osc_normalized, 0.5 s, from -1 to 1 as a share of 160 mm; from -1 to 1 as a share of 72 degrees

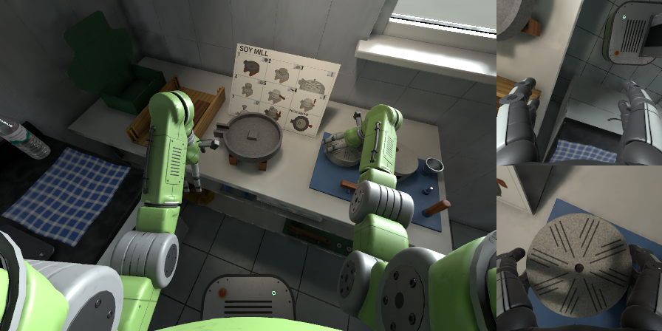R 639 -393 49, 33 2 -94, 6 -100 0, 126, tips 18 -85 138, 18 78 142, -18 80 140, -18 -81 140. L 466 168 161, 1 0 -100, -100 -2 -1, 126, tips 18 74 147, 18 -74 147, -18 -74 147, -18 74 147. Base. Camera 103 -1 757, 53 0 -85, 0 -100 0

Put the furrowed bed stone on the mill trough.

[0.000, 0.003, -0.003, 0.000, 0.000, 0.000, -0.91, 0.000, 0.197, 0.058, 0.000, -0.293, 0.037, 0.000, -0.288, 0.038, 0.000, 0.296, 0.038, 0.000, 0.000, 0.000, 0.000, 0.000, 0.000, -1.00, 0.000, 0.000, 0.000, 0.000, 0.000, 0.000, 0.000, 0.000, 0.000, 0.000, 0.000, 0.000, 0.000, 0.000, 0.000]
